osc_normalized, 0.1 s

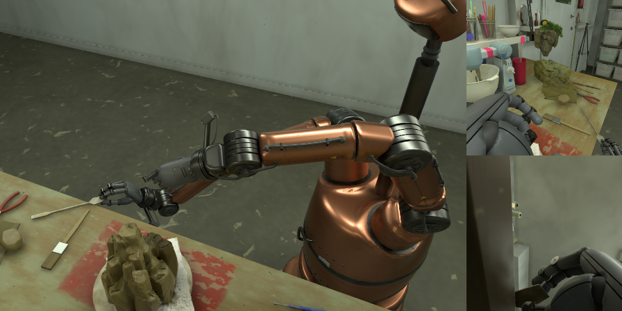R 776 -267 904, 100 1 6, -6 4 100, 17, tips 12 24 105, 19 54 105, 5 54 105, -8 34 55. L 623 -27 1178, 15 -75 -65, -98 -20 1, 26, tips 14 -13 90, 13 -66 91, 5 -37 62, -8 -34 55. Camera 709 615 1790, -27 -69 -67, -93 37 -1

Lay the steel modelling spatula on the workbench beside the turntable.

[0.003, -0.002, 0.002, 0.000, 0.001, -0.014, 0.56, 0.000, 0.000, 0.000, 0.000, 0.000, 0.000, 0.000, 0.000, 0.000, 0.000, 0.000, 0.000, 0.000, 0.000, 0.000, 0.000, 0.000, 0.000, 0.36, 0.000, 0.000, 0.000, 0.000, 0.000, 0.000, 0.000, 0.000, 0.000, 0.000, 0.000, 0.000]
